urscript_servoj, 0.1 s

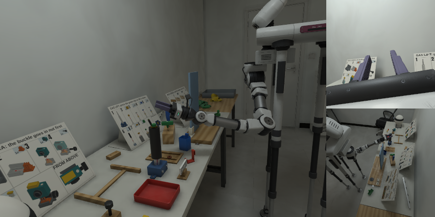R joints -107 51 71 93 -20 7 145, 679 548 306, 85 36 39, 37 -93 6, 46. Torso joints 658. Base. Camera 232 1452 517, 41 -88 -23, -91 -40 -7
servoj([-1.8652, 0.8855, 1.2373, 1.6200, -0.3483, 0.1273, 2.5311])
rq_move(149)
set_torso([0.658])
set_base([0.000, 0.000, 0.0000])

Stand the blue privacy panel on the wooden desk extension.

servoj([-1.8971, 0.9267, 1.3656, 1.5780, -0.3525, 0.4745, 2.4049])
